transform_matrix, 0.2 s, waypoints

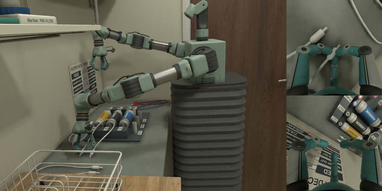R 624 -138 316, 0 0 -100, 0 100 0, 32, tips 0 -25 133, 21 12 133, -21 12 133. L 645 348 7, 1 43 -90, 35 84 41, 11, tips 0 12 127, 13 -6 131, -13 -6 131. Base. Camera 269 1345 552, 7 -96 -27, -100 -5 -6
right matrix: -1.000 0.000 -0.002 0.624 0.000 1.000 -0.002 -0.138 0.002 -0.002 -1.000 0.316; gripper: 0.032; thumb: 0.000 -0.025 0.133; index: 0.021 0.012 0.133; middle: -0.021 0.012 0.133
left matrix: -0.935 0.355 0.007 0.645 0.323 0.842 0.432 0.348 0.147 0.406 -0.902 0.007; gripper: 0.011; thumb: 0.000 0.012 0.127; index: 0.013 -0.006 0.131; middle: -0.013 -0.006 0.131
base: 0.000 0.000 0.000

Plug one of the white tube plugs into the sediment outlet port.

right matrix: -1.000 0.000 -0.001 0.625 0.000 1.000 -0.001 -0.138 0.001 -0.001 -1.000 0.316; gripper: 0.033
left matrix: -0.935 0.355 0.005 0.645 0.323 0.843 0.429 0.348 0.148 0.403 -0.903 0.012; gripper: 0.000; thumb: 0.000 0.010 0.128; index: 0.001 -0.001 0.121; middle: 0.001 -0.001 0.121
